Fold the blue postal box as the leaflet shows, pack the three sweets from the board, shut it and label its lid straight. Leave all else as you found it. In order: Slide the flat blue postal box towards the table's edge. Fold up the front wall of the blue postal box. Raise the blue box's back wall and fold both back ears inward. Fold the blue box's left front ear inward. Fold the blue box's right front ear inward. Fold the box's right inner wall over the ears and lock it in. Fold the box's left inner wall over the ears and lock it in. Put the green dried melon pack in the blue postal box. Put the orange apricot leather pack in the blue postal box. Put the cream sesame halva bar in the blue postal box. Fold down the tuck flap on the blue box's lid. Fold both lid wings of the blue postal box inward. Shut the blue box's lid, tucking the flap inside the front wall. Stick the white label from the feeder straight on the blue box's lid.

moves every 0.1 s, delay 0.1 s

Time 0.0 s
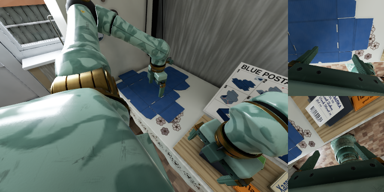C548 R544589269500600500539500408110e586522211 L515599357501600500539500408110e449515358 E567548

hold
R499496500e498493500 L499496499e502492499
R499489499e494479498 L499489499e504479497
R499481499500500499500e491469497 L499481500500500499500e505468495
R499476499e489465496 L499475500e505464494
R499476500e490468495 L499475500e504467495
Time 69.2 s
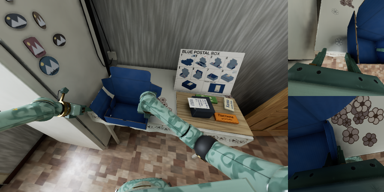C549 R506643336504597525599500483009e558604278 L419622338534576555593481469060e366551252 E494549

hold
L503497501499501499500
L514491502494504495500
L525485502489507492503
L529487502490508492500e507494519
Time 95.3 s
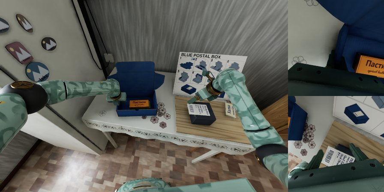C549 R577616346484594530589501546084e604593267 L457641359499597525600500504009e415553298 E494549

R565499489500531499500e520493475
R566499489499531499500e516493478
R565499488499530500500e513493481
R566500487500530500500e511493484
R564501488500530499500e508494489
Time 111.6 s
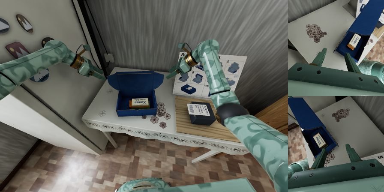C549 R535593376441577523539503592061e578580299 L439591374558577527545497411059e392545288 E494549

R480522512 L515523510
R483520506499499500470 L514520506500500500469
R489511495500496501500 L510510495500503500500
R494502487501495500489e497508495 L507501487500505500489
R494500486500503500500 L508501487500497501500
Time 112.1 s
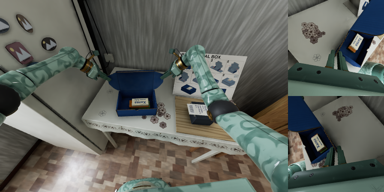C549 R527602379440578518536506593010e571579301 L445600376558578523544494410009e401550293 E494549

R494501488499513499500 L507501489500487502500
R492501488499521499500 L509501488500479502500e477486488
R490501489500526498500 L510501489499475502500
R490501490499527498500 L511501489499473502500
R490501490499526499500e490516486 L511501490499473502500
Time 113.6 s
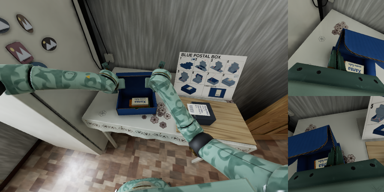C549 R514603364502569572600500497002e554603279 L459602363492570571599499513002e403538295 E494549

R503522481526502502500 L502519480527500501500
R503523483526501502500 L502520482527500501500e500557487
R502524484527501501500 L501521484528500501500e501568479
R501523486525501501500 L501519486526500501500e504564474
R500515491515500500500 L500511490517499500500
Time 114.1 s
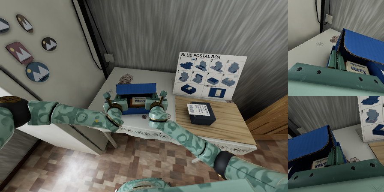C549 R515614355502526597600506496002e574609264 L460613353489527596599494513002e403565290 E494549

hold
L500499499
hold
L500499499501500500524
L500498499
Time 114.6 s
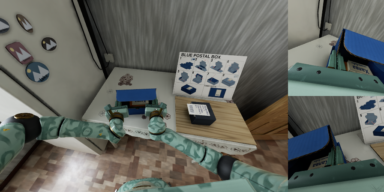C549 R515618353502512599600507498002e575610261 L460617351488514598599493513002e404575285 E494549

hold
hold
L499499496
L496495480500502502500e486508486
L490490467498504503491e474504480
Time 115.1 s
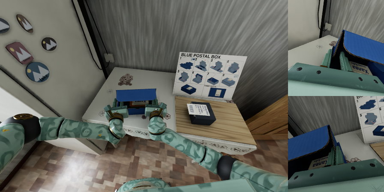C549 R514618352502512599600507497002e575610261 L460616349489513599599494512026e404575284 E494549

L480486477488506498500e462477487
L475484496478508494493e456448494
L479483507473509492500e461437495
R500501499500500500500 L486483511471509491496e470437494
L492484513470509490500e481441495
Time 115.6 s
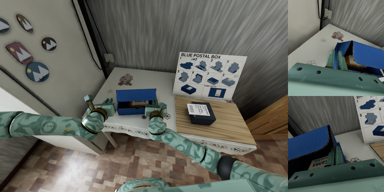C549 R515618353502512599600507497002e575610261 L450608343504545589599488501003e385558278 E494549

L496484514471509491495e491445498
L500487517474509492500e501453504
L502491520477508492500e513459512
R500500500 L504494523479506493500e520468517
L506496527480506493500e523488520
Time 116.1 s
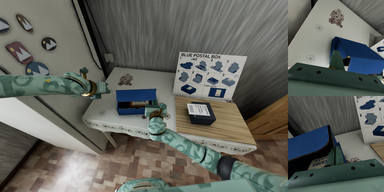C549 R515618352502512599600507497002e575610261 L449601353526578556596471496000e382531279 E494549

L508500529481506493500e523513522
L512502528481506494500e528526524
L518504525481506494500
L524504524483506493500
L535505517489504495500
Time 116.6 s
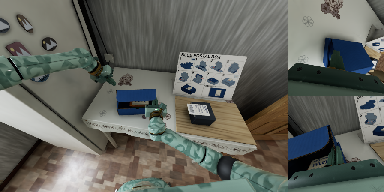C549 R515618352502512599600507497002e575610261 L456602368541589521591458498000e398536292 E494549

L546508509
L551509505
L550509503e537503510
L532512495
R501500500499500500524 L512513487
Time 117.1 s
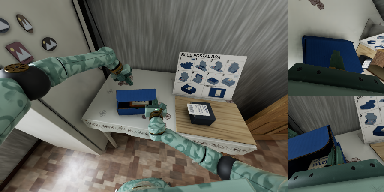C549 R514618352502512599600507498002e575610261 L481606372544588514589455498000e422543302 E494549

R500500500 L500509489
R500500500500501501500
hold
R501499498500500500500
R508495483500497498500
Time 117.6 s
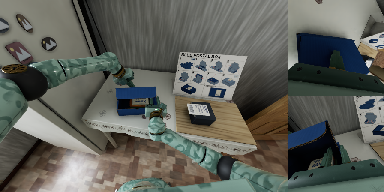C549 R515618352502512599600507497026e575610261 L482610369544588515589455499000e421543301 E494549

R518490469499494496491e535495484
R525486477490490494500e547485494
R526483493480487493491e549474510
R518479498475484492500e542469522
R509476494474483492490e530469530
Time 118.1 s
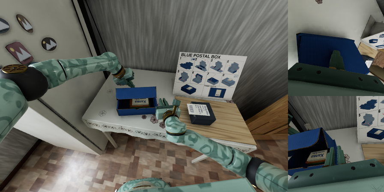C549 R525612344487533594599499514010e594604258 L482610369544588515589455499000e421543301 E494549

R501475491474483492500e518471536
R494476489474483492500e504473540 L500500499
R478478488478485493500e484482542
R462482488484489495500
R452489491489493496500
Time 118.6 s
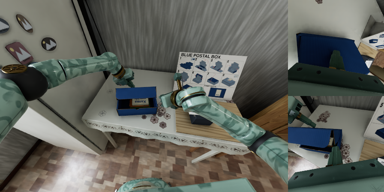C549 R520600339471571564591499542000e600590277 L482610369544588515590455499000e420543301 E494549

R446495494492495497500
R445500499
R448503502
R467502501
R488500500
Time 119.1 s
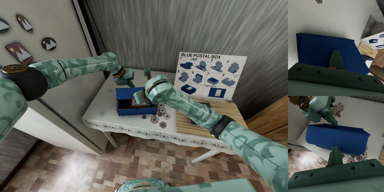C549 R492599337470578555588500548000e572590292 L482610369544588515589455499000e421543301 E494549

hold
hold
R499515503505500503500 L499501496
R497530505509501505500 L497502493
R498530504511501506500 L498503493
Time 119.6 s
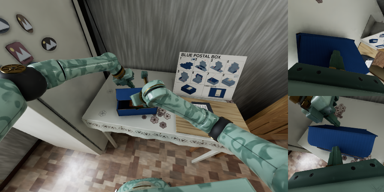C549 R491604338468575559588500547000e570592291 L482610368545588515589455499000e420543301 E494549

R499523504511500506500 L499503496
R500519503510500506500 L500503496
R501518503509500505500 L500504495
R501517503509500505500 L500505494
R501517504509500505500e510504490 L500506494
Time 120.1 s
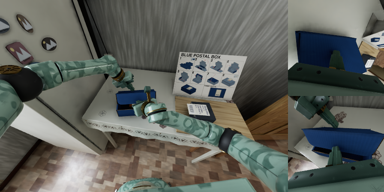C549 R490615340461558571588500547000e578597282 L481612365544588515589455499000e418543300 E494549

R501515503508501504500e507504492 L500507494
R501513502507501503500 L500508493
R501511501504500502500 L500509493
R501509499502500501500 L500509493
R501505499 L500510493
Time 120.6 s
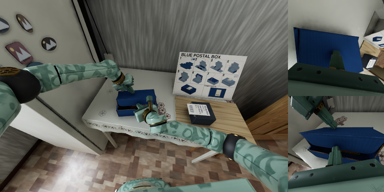C549 R490622341458547577588500548000e582600277 L481615363545588516589455499000e416544300 E494549

R501503498 L500510494
R501500498 L500511494
R503497495 L500511494
R511489482 L500511495
R519483471 L500510496
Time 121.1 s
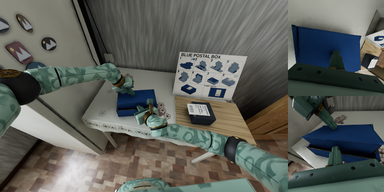C549 R491623338458547577588500548000e583601275 L481618361545588516589455499000e415545299 E494549

R515488478
L500502498
R500499499
hold
L500501499
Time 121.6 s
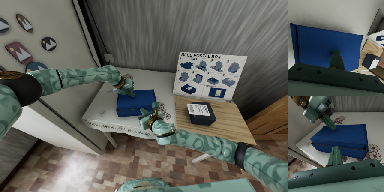C549 R496619330458547578588500547000e588601270 L481620361545588515589455499000e415546299 E494549

R504500500500501497510e501498503 L500502498
R522499503501506486509e499499502 L499505496
R541497506501512473514e495503499 L499509493
R550495506501514467500e490506496 L499510494500499500500
R552495506502515466521e488508494 L499509498
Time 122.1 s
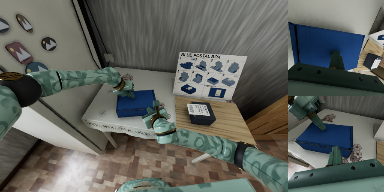C549 R508618332481554582590475537000e587601271 L481623359544588515589455499000e414547299 E494549

R552496503502515467500e487510491 L499509500
R551498498502515466503e488511487 L499508500
R547503489502516466500e487512483 L499506500
R544507482502516466504
R541508479501516466500
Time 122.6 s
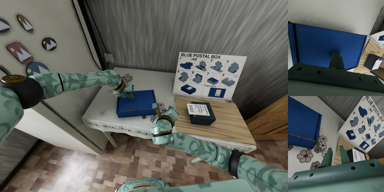C549 R535618331537545581563424513028e582606265 L481625359545588516589455499000e415549299 E494549

R539508478501516466500
R537509481502515465500e490510474
R533509487502514467500e489509476
R526509497501511476500e491505487
R518510505500507486503e495502497
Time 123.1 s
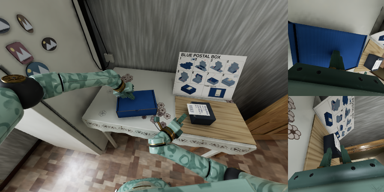C549 R555623322574507567509400501028e577612252 L481625359545588516589455500000e415549299 E494549

R509506506500503494500e498501500
R503502503
hold
hold
hold
hold
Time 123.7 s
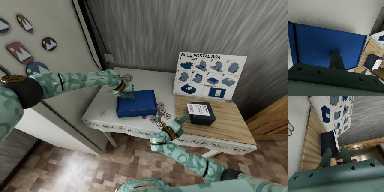C549 R558625323577500563500400500031e576612251 L481625359545588516589455500000e414549299 E494549

hold
hold
R499500501
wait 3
R507500506 L497494500
R514500512 L492483500500500501500
R516500513 L481477505501500504500
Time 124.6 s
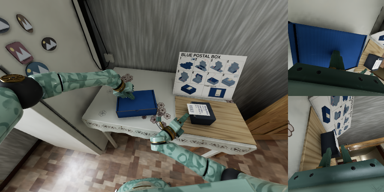C549 R559625324577500563500400500031e577612252 L481624359545588515589455500000e414548299 E494549

R514500510 L470477510501499506500e491478498
R513500510 L462480514501499508500
R511500510 L461484515502499508500
R507500506 L475491510501499505500
L492497503
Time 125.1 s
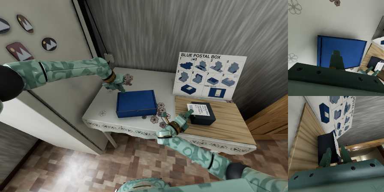C549 R567625331577500563500400500031e582609256 L464613365534592518594465500000e408539297 E494549

hold
R500499499500499500469
hold
hold
hold
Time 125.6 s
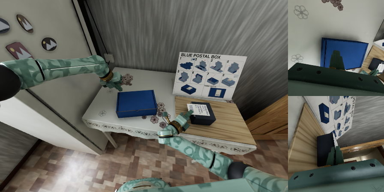C549 R568625331577500564500400500000e583609256 L462612365533593518594466500000e408538297 E494549

hold
hold
R491498501
R481494502
R472489502
R471487502
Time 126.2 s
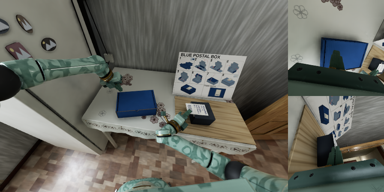C549 R563624332577500564500400500000e579610257 L462612365533593518594467500000e408538297 E494549

R469485502e476503510
R468483503500498500500e479501512
R468487510500485500500
R468491515501471500500
R469494516501465500500
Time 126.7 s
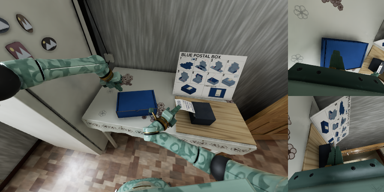C549 R547616335570501571500400500000e572610262 L462612365533593518594466500000e408538297 E494549

R468495516500464500500e540471532
R467496515500464499500e537466534
R467496513500464499500e533462533
R466497510500464500500e528460531
R465498508500463500500
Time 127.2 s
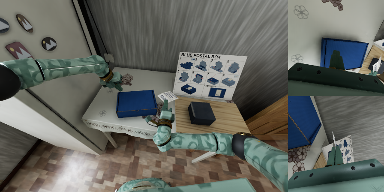C549 R528613343512500599500400500000e591594279 L462612365533593518594466500000e408538297 E494549

R464501505500463500500
R464503502500463500500
R465504500499463500500e506464522
R467504499499465499500e499468522
R469505499499472498500e491479519
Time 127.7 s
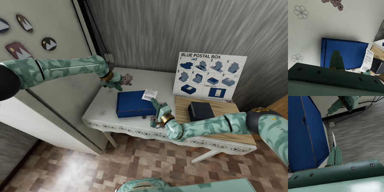C549 R508614345446499584501400499000e598575292 L462612365533593518594466500000e408538297 E494549

R472506499499480499500e486489515
R484503500500490499500
R495501499500497499500
hold
hold
